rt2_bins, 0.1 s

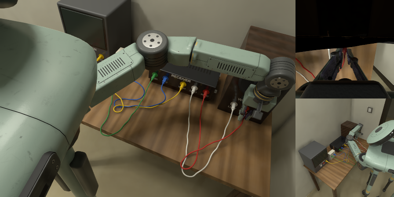R 493 -603 850, 17 -4 -98, -22 -98 0, 12. Base. Camera -38 -296 1447, 66 8 -75, 19 -98 6

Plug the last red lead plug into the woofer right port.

0 130 127 128 128 128 128 254 128 128 128
